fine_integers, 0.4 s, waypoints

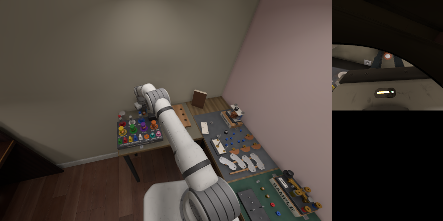R 743 240 733, 0 0 -100, 50 -87 0, 31. Base. Camera 3 141 1528, 68 -8 -73, -11 -99 0
74273,23992,73261,30329,8077,23,3127,0,0,0

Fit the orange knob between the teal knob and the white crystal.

74198,24008,73308,30328,8085,38,27,19,0,0
